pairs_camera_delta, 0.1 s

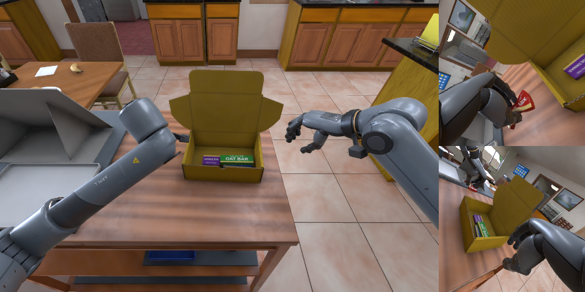R 221 -8 558, -17 55 82, -62 -71 34, 29, tips 16 24 124, 26 70 124, 6 70 125, -15 70 121. L -192 -1 608, -26 66 71, 5 74 -67, 19, tips 17 -23 124, 24 -58 125, 6 -58 125, -13 -51 121. Base. Head 0 45. Camera 1398, 0 -71 -71

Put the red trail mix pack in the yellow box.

R: position x=+0 y=+0 z=+0 rotation rx=+0.0 ry=-0.1 rz=+0.0 grip=-1 thumb thumb_x=+0 thumb_y=+0 thumb_z=+0 middle middle_x=+0 middle_y=+0 middle_z=+0 ring ring_x=+0 ring_y=+0 ring_z=+0 | L: position x=+69 y=-13 z=+6 rotation rx=+0.0 ry=+2.5 rz=+1.8 grip=-15 thumb thumb_x=+0 thumb_y=-5 thumb_z=+0 index index_x=+0 index_y=+3 index_z=-1 middle middle_x=+0 middle_y=+1 middle_z=-1 ring ring_x=+0 ring_y=+1 ring_z=-1 | base forward=+0 left=+0 turn_left=+0.0
